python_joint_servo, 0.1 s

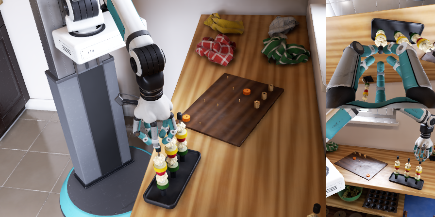R joints 13 44 74 0 61 -82, 696 -141 1059, 0 -1 -100, 34 94 0, 29, tips 0 -23 147, 21 -7 146, 13 18 146, -13 18 147, -21 -7 147. Torso joints 780. Base. Camera 1431 -606 1797, -67 45 -59, 61 79 -8
arm.servo_j([0.218, 0.776, 1.296, -0.005, 1.066, -1.438])
arm.gripper.move(0.029)
arm.move_thumb(0.000, -0.023, 0.147)
arm.move_index(0.021, -0.007, 0.146)
arm.move_middle(0.013, 0.018, 0.146)
arm.move_ring(-0.013, 0.018, 0.147)
arm.move_little(-0.021, -0.007, 0.147)
torso.move(0.780)
base.move(0.000, 0.000, 0.000)

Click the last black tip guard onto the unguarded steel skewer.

arm.servo_j([0.222, 0.680, 1.375, -0.005, 1.085, -1.441])
arm.gripper.move(0.049)
arm.move_thumb(0.000, -0.034, 0.147)
arm.move_index(0.033, -0.011, 0.146)
arm.move_middle(0.020, 0.028, 0.146)
arm.move_ring(-0.020, 0.028, 0.147)
arm.move_little(-0.033, -0.011, 0.147)
